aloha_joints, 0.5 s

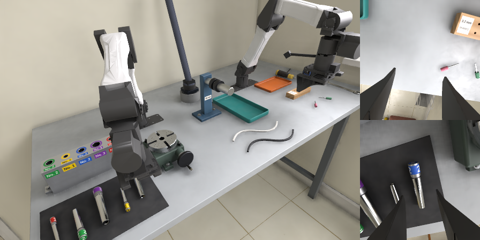R joints -20 26 87 68 91 -15, 373 -429 57, -2 0 -100, 9 100 -1, 50. L joints 1 26 75 80 92 3, 397 295 111, -2 3 -100, -2 100 3, 75. Camera 819 -505 498, -74 39 -54, 52 85 -9
[0.024, 0.449, 1.315, 1.399, 1.601, 0.044, 1.00, -0.352, 0.458, 1.519, 1.184, 1.583, -0.265, 0.67]

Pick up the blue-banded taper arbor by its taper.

[0.024, 0.449, 1.315, 1.399, 1.601, 0.044, 1.00, -0.352, 0.466, 1.524, 1.163, 1.586, -0.245, 0.67]
